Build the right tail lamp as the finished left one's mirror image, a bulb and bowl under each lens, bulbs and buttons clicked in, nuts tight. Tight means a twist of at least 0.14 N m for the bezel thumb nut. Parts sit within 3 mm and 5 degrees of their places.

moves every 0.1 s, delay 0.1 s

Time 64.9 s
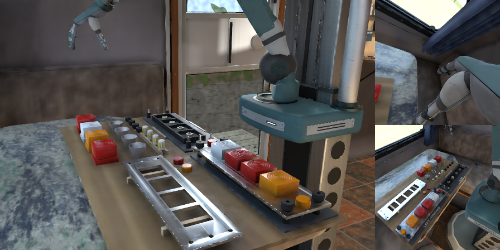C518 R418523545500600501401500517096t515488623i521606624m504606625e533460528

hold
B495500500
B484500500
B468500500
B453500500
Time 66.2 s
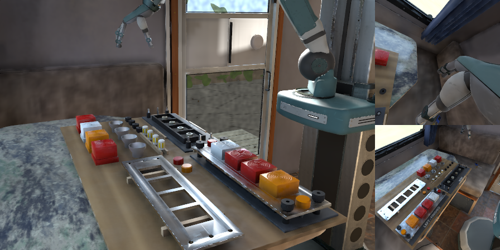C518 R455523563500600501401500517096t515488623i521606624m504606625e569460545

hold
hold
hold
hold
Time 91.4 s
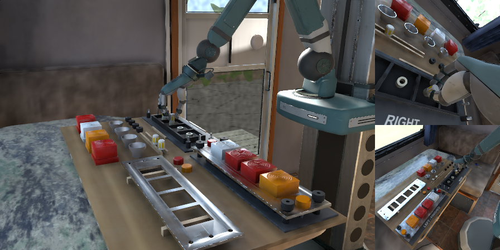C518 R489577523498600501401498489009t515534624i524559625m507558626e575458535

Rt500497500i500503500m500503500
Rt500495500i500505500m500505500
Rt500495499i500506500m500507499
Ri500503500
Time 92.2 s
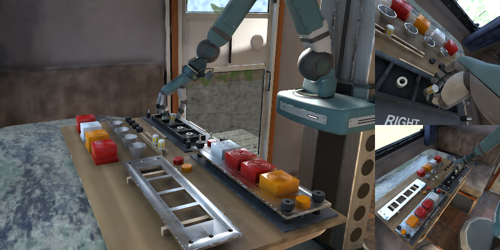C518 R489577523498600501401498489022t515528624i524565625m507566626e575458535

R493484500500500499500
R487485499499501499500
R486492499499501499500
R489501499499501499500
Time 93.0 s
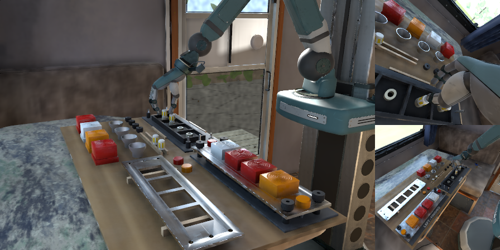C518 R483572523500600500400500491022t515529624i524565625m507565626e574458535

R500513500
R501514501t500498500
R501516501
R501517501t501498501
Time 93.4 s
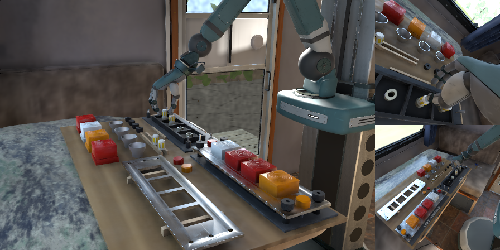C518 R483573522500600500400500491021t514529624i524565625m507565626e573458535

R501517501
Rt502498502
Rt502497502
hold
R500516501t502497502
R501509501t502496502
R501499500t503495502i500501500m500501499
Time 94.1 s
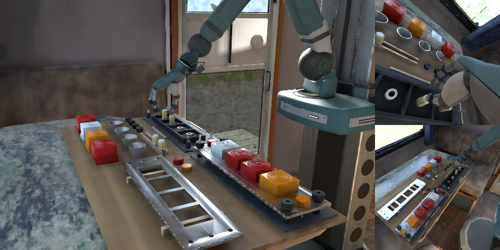C518 R483573522501600500400501491021t514529623i524565625m507565626e573458535

R500487495500498501500t503495502
R499475487500497501500m500501500
R497476472500494501500t499501499
R495487457500490501500
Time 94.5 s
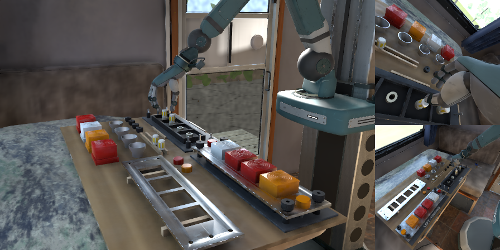C518 R483568520501600500401501489027t517525626i524566625m507566625e577457535

R494496446500488500500t498502499
R494499442500488500500
R495501442499489500500
R495504444499490500500t500501500
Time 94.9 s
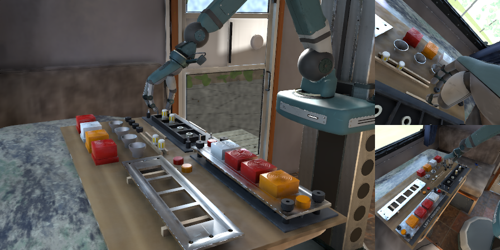C518 R481564501500600501404500474025t515527624i524566625m507566625e575458529

R496511450499491500500
R497519460500493500500
R498522475
R500519489
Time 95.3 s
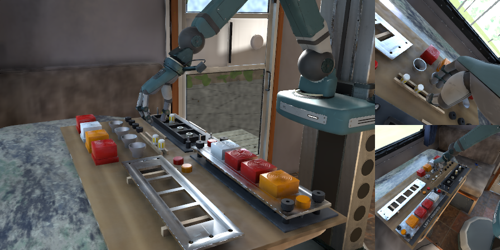C518 R479568481500600501408501462024t515527624i524566625m507566625e569462522

R501512497499500501500
hold
hold
hold
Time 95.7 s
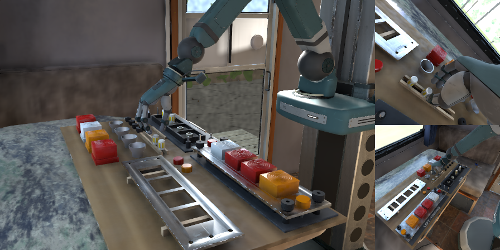C518 R478574478500600500408500461024t515527624i524566625m507566625e566464520

hold
R500502500
R500506500
R500509500
R500511500
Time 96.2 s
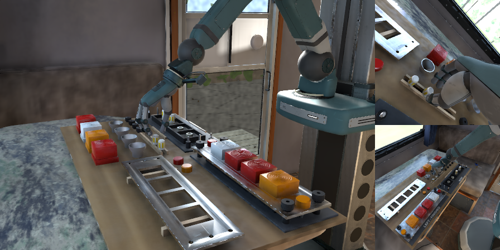C518 R479575478500600500408500461024t515527624i524566625m507566625e565465520

R500510500
R500508500
R500505500
hold
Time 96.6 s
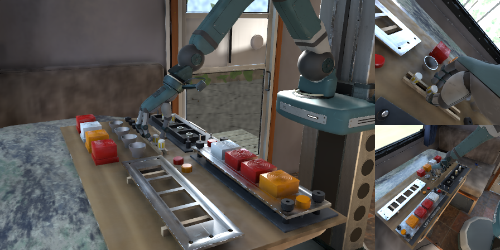C518 R479579478500600500408500461024t515527624i524566625m507566625e563466519

R500501500
Rt500505500i500496500m500495500
hold
Rt500505500i500496500m500494500
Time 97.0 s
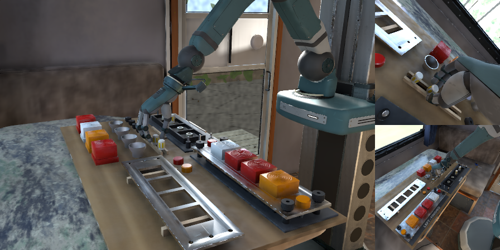C518 R479579478500600500408500461022t515528625i524566625m507566626e563466519

Rt500505500i500496500m500494500
Rt500505500i500496500m500494500
Rt499500500i500495500m500497500
Rt500502499i500499500
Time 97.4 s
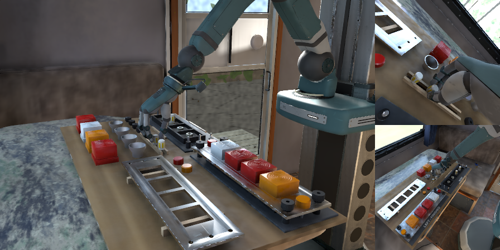C518 R479579478500600500408500461011t515533625i524560625m507559626e563466519

Rt500507498i499499499m499497498
Rt501512497i499498499m499495498
Rt501511497i499497499m499495498
Ri499496499m500495498
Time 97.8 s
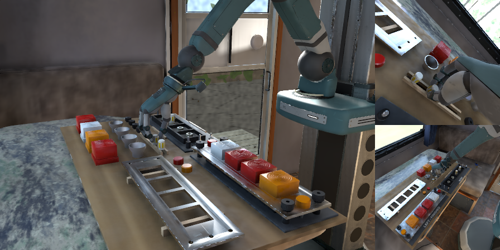C518 R479579478500600500408500461010t516535624i524560625m506558626e563466519

Ri499495498
Rt500509497m500494497
hold
Rt500510497
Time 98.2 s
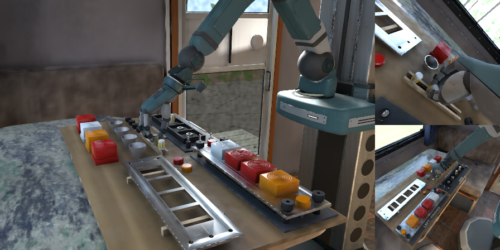C518 R479579478500600500408500461009t516535624i524560625m506558626e563466519

R500498500
R500492501
R502485503
R509483516500502500500
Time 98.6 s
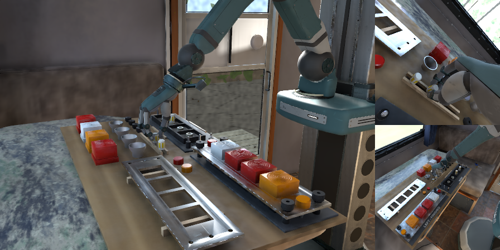C518 R479577478500600500408500461009t516535624i524560625m506557625e563466519

R518486531500504500500
R524492542500506500500
R526497546500508499500
R525500546500508499500
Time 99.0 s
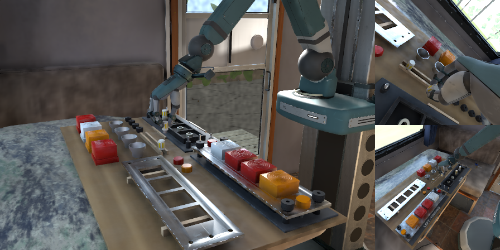C518 R486572491499600500406499467009t516535624i524560625m506557625e572460525

R524501544500508500500
R518501534501506500500
R511500523501504499500
R505500512t499511497m500495498
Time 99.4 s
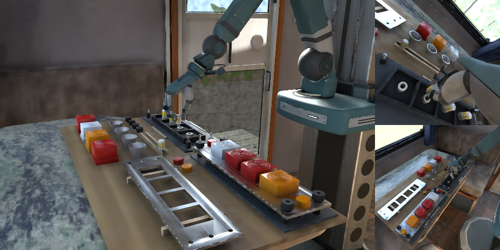C518 R495572506499600500403499476009t516535624i524560625m506557625e580456531

hold
hold
hold
hold
R500500500500499501500
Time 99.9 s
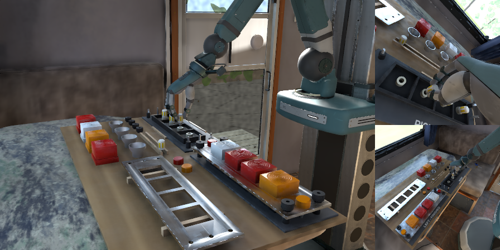C518 R496572508500600500403500477009t515535624i524560625m507558626e581455532

R500501500501498502500
R500503500
R500505500
R500506500
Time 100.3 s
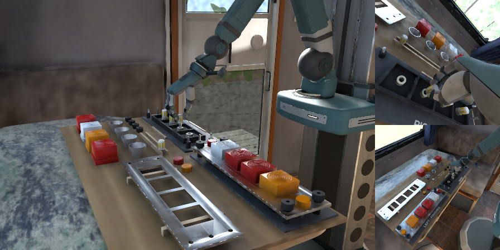C518 R495573508498600501403499476009t515535624i524560625m507558626e581455532

R501506500
R500506500
R500505500
R500504500
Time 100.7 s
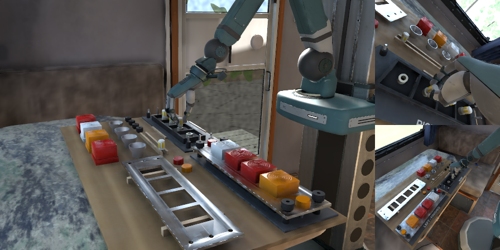C518 R496576508499600501403499476009t515535624i524560625m507558626e579456531

hold
R500501500
hold
hold
Rt499508497i500496499m500496498
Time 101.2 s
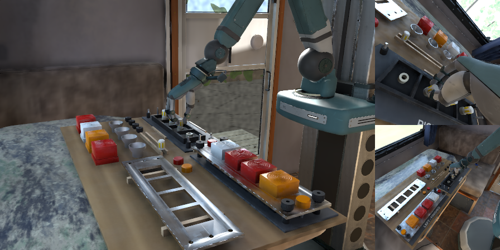C518 R496577508499600501403499476009t515535624i524560625m507558626e578456531

Rt500503499i500499499m500499499
Rt500499500i500501500m500501500
Rt500497500i499503500m500503500
Rt500495500i500505500m500505500
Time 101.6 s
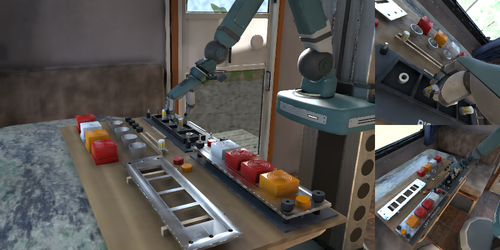C518 R496577508499600501403499476011t515534625i524561625m507559626e578456531

Rt500494500i500507500m500508500
Ri500504501m500505500
Rt500498500i500500501
R500499500i500498500
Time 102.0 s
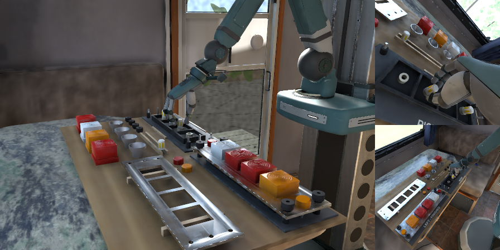C518 R496577508499600501403499476024t515528625i524567626m507566626e578456531

R500494500
R499488500
R493484499499501500500
R487485497499501499500
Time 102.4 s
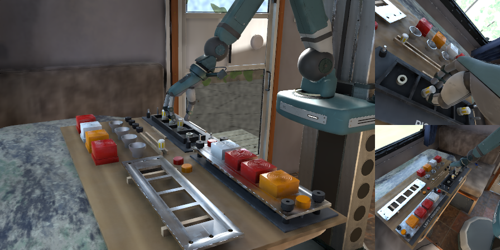C518 R495573508498600501403499476023t515528624i524565625m507566626e580456532

R486492497
R489501497500501499500
R494506499
R498507499
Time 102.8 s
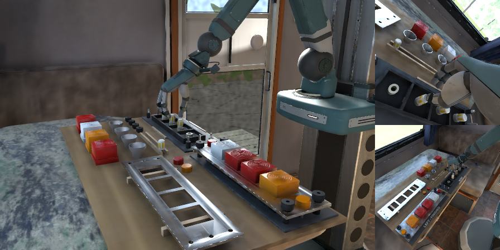C518 R490571507500600500403500477023t515528624i524565625m507566626e579456531

R500508500500500500500
R501510500
R500512500
R501515501
